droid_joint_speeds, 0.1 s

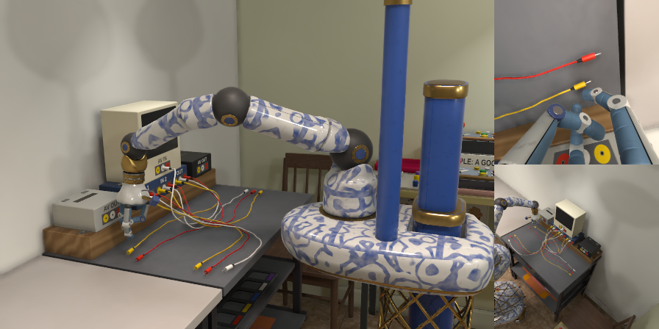R joints -39 63 -44 70 49 60 -54, 637 179 60, 7 6 -100, 72 69 9, 26, tips 0 29 103, 15 9 147, -15 8 147. Torso joints 543. Base. Camera -211 1329 608, 38 -89 -25, -92 -39 -2

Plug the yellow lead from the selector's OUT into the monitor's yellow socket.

[0.08, 0.05, 0.08, -0.27, -0.26, 0.22, -0.41, 0.82, 0.000, 0.000, 0.000, 0.000, 0.000, 0.000, 0.000, 0.000, 0.000, 0.000, 0.000, 0.000, 0.00]
